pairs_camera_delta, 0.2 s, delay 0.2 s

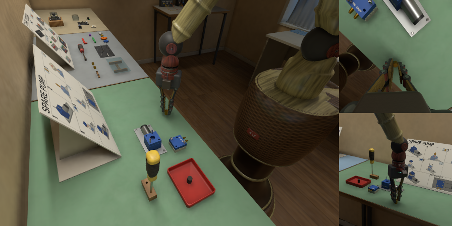R -12 -21 782, -6 75 66, -98 -16 10, 14. Camera 533, 6 -75 -66

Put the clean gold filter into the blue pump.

position x=+0 y=-8 z=-10 rotation rx=+0.0 ry=-0.2 rz=+0.3 grip=-3
